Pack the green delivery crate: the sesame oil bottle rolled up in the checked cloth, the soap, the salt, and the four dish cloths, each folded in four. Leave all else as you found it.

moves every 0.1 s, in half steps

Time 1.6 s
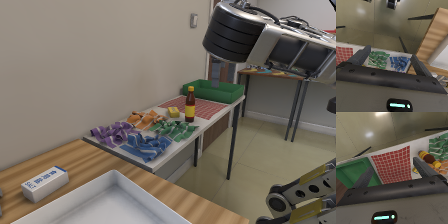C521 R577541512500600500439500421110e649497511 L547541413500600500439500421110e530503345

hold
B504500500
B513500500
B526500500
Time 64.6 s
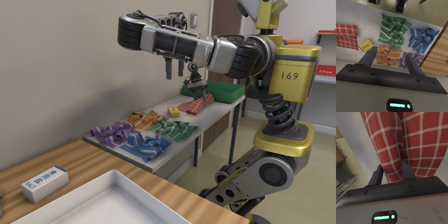C521 R552601544525595482422530555049e603519556 L510547465500600500442500418079e478503401

R497498500482500473500
R500500500480500472500
R499500499482500473500
R499500499486500478500
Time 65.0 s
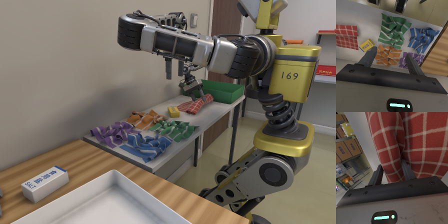C521 R552601544545583468432556548049e592524553 L509547465500600500442500418079e478503401

R500500500491500484500
R500500500495500491500
hold
hold
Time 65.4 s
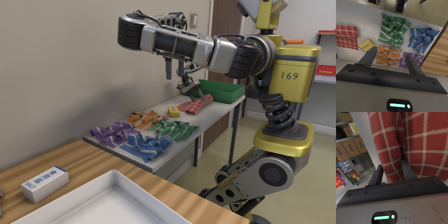C521 R552601544551578463437563545049e587527551 L510547465500600500442500418079e478503401

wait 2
R500498500
R501498499500500500510
R504496499500498500505
R506494498500498500521
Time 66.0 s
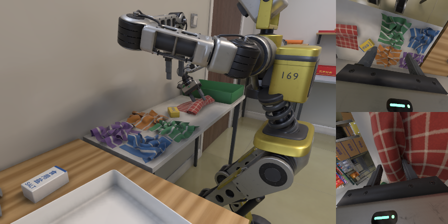C521 R552600544551578464436563545054e588526551 L510547465500600500442500418079e478503401

R504498496501500501500
R503498497504500504518
R501504499510500515500
R499504501518500527500
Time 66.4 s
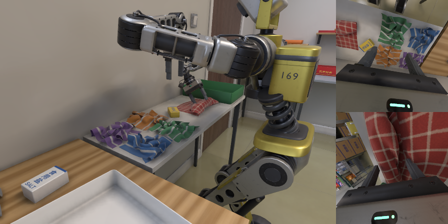C521 R553600543547582467433558547074e592524553 L509547465500600500442500418079e478503401

R498502504522500531500
R497502503522500531500e553470514 Le500500500
R496506504521500530500
R494510505521502530503
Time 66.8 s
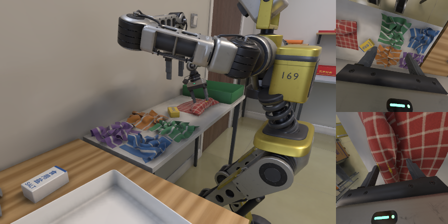C521 R552599543526595482422531554077e603518556 L510547465500600500442500418079e478503401

R495512507521502530500
R495510507521500530500
R496502504521500530500
R496500504521500530500
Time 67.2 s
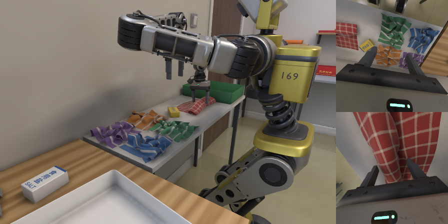C521 R551600544505600497419506558078e612516557 L510547465500600500442500418079e478503401

R496500504520500528500
R496500504520500528497
R497500503520500528500
R496500504518500527500
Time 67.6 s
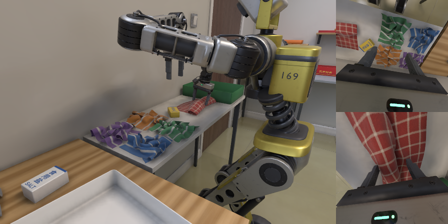C521 R550600545484598512420480556075e621517557 L510547465500600500442500418079e478503401

R497502503518500527500
R496502501520500528500
R497500503520500528500e529510496
R497500503518500527497
